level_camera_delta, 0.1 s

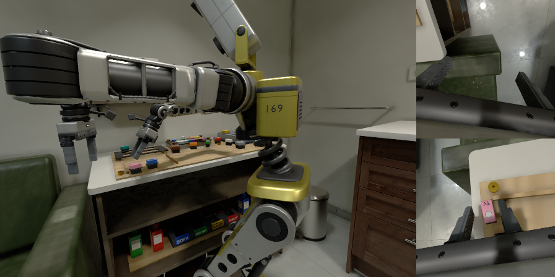R -308 189 735, -47 82 -33, -58 0 82, 42. L -364 148 514, 0 100 0, 18 0 -98, 110. Base. Camera 1075, -1 18 98, 100 4 0

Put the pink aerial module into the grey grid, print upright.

R500503500500500500500 L500500500 B500500500
